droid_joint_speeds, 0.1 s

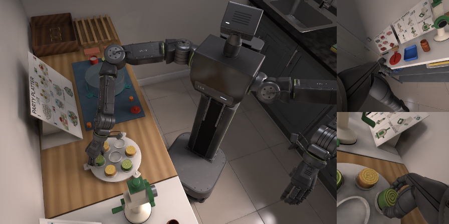R joints 90 53 -117 87 58 -35 54, 606 -304 44, 0 0 -100, 100 4 0, 41, tips 12 11 104, 20 65 105, 5 65 105, -8 36 47, -18 35 43. L joints 28 116 -19 122 100 -53 26, 418 401 311, 0 0 -100, -100 0 0, 81, tips 13 10 103, 18 -89 104, 3 -90 105, -11 -90 102, -24 -88 86. Torso joints 767. Base. Camera 919 171 1062, -56 -28 -78, -52 85 8

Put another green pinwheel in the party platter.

[-0.05, -0.02, 0.01, -0.04, -0.04, 0.04, 0.03, 0.66, 0.000, -0.055, 0.005, 0.001, 0.030, 0.001, 0.000, 0.035, 0.005, 0.000, 0.000, 0.000, 0.000, 0.000, 0.000, 0.00, 0.00, 0.00, 0.00, 0.00, 0.00, 0.00, 0.00, 0.000, 0.000, 0.000, 0.000, 0.000, 0.000, 0.000, 0.000, 0.000, 0.000, 0.000, 0.000, 0.000, 0.000, 0.000, 0.000, 0.000, 0.000, 0.00]
